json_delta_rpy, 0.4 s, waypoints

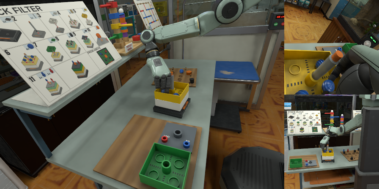R 609 315 117, 0 0 -100, -71 70 0, 14, tips 21 33 148, 21 78 150, 8 54 76, -14 52 68. Base. Camera 316 914 494, 50 -70 -50, -85 -52 -12

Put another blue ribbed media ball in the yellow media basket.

{"arm": {"position": {"x": 0.2, "y": 0.1, "z": -3.8}, "grip": 0.00, "thumb": {"thumb_x": 0.8, "thumb_y": 6.9, "thumb_z": -1.6}, "index": {"index_x": 0.7, "index_y": -6.4, "index_z": -1.7}, "middle": {"middle_x": 0.0, "middle_y": -0.7, "middle_z": 0.6}, "ring": {"ring_x": 0.5, "ring_y": -0.6, "ring_z": 0.3}}}
